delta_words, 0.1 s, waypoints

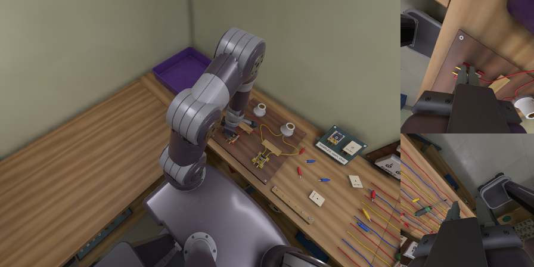R 546 571 -271, 0 100 -1, -95 0 -32, 40. L 138 712 385, 0 100 1, 43 -1 90, 8. Base. Camera 742, 0 88 48, 100 0 0

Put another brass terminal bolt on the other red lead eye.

R near 1 L down 2 close 3 B500500500
